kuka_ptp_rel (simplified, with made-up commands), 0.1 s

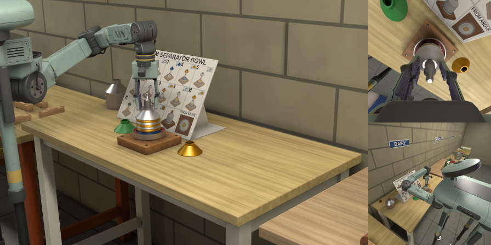R joints -24 104 72 116 69 99 39, 551 -244 146, 0 0 -100, 71 -70 0, 46. Torso joints 602. Base. Camera -437 -1724 645, 58 75 -31, 79 -62 -3

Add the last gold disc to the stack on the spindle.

PTP_REL {A1 0.13, A2 1.00, A3 -1.35, A4 -1.05, A5 -1.33, A6 1.03, A7 0.25}
GRIP(58.0)
